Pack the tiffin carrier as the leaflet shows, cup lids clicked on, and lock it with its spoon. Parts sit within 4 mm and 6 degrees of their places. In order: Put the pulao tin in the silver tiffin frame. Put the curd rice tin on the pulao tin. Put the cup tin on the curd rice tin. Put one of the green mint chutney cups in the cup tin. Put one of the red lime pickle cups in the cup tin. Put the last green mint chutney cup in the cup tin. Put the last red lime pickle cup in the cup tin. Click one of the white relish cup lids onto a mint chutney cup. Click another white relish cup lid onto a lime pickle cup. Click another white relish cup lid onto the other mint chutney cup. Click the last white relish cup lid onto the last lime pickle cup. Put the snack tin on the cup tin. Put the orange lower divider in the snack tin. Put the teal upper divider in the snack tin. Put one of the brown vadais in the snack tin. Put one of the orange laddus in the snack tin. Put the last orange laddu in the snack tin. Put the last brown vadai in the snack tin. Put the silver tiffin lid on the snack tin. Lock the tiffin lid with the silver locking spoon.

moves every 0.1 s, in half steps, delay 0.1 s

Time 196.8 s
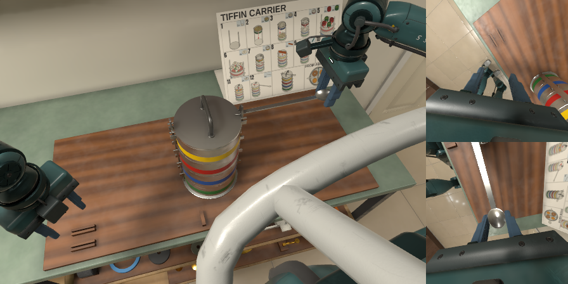C557 R560624361500600501477499597033e624578323 L427632293500600500553500585055e399583223

R434500483
R434500483e453484522
R434500483e451484520
R434500483e450486519
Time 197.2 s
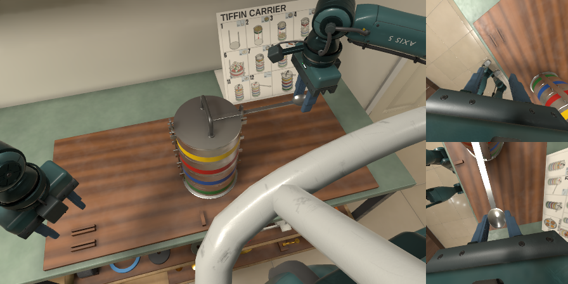C557 R545624357500600501477499597033e614575328 L427632293500600500553500585055e399582223

R436502484
R439500484
R450500486
R464500492
